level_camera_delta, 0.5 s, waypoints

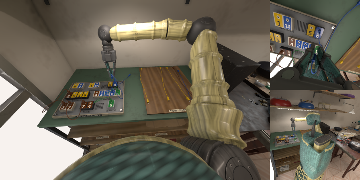R -157 367 509, 2 95 -30, 100 0 7, 11. Base. Head -22 46. Camera 528, 0 72 69, 100 0 0

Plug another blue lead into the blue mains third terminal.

R457543466476501498489 B500500500 E501500
